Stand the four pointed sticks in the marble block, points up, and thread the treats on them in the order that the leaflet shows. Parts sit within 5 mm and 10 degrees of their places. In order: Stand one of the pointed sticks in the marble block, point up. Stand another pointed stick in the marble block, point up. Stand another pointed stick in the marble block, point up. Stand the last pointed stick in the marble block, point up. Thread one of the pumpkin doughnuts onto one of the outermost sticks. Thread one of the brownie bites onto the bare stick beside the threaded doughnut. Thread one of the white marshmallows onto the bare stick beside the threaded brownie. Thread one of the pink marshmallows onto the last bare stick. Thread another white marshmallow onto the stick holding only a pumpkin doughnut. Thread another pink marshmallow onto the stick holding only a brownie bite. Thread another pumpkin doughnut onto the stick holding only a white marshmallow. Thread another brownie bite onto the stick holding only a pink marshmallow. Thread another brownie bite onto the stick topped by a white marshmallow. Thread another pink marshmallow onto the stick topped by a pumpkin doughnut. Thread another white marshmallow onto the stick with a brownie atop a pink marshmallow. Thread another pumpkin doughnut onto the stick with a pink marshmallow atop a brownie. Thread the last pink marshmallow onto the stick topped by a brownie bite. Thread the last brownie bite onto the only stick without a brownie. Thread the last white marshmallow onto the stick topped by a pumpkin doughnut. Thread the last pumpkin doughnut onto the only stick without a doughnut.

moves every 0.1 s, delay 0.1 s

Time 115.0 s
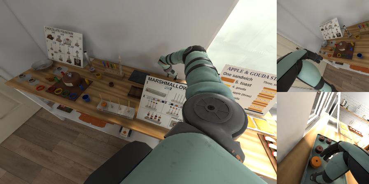C551 R582634406514595527588500453046t512510605i518568606m504568605e561550346 L411522282500600500563500422081t513510603i518411604m503410605e391497200 E461547

R550499488500505500500
R535509491500504500500
R518519494
R507514497
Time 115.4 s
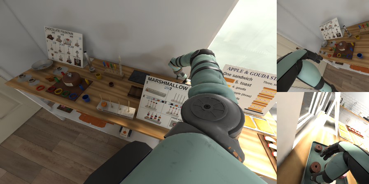C551 R600638402516595525585500447046t512510605i518568606m504568605e570552343 L411522283500600500563500422081t513510603i518411604m503410605e391497200 E461547

hold
hold
hold
hold
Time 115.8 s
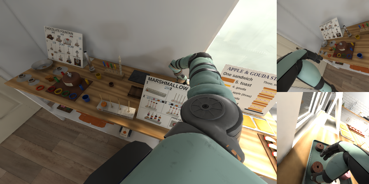C551 R601640402516595525585500447046t512510605i518568606m504568605e570555343 L411522282500600500563500422081t513510603i518411604m503410605e391497200 E461547

hold
R498498499
hold
hold
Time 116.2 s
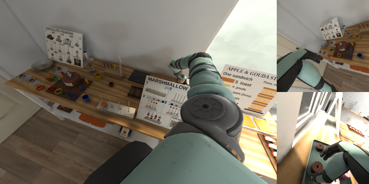C551 R601640402516595525585500447046t512510605i518568606m504568605e569555343 L411522283500600500563500422081t513510603i518411604m503410605e391497200 E461547

hold
R502503497t501504500i500497500m500498501
R503509496t501507500i500495500m500495501
R503511496m500495500
